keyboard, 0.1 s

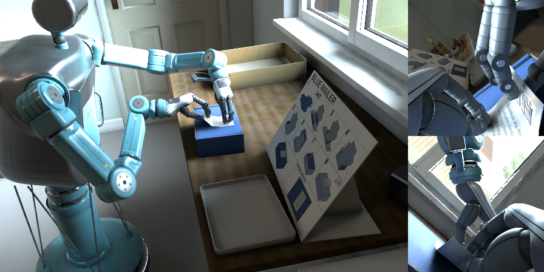R -58 602 1169, 71 70 5, 70 -71 6, 2, tips 15 39 124, 21 56 124, 5 56 124. L 14 621 1167, 7 96 -26, -23 26 94, 0, tips 14 -46 122, 22 -50 125, 4 -49 124. Base. Camera 1457, -5 50 86, 99 10 0

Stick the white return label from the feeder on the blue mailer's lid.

R> a4 s1 z14 thumb 0 -3 0
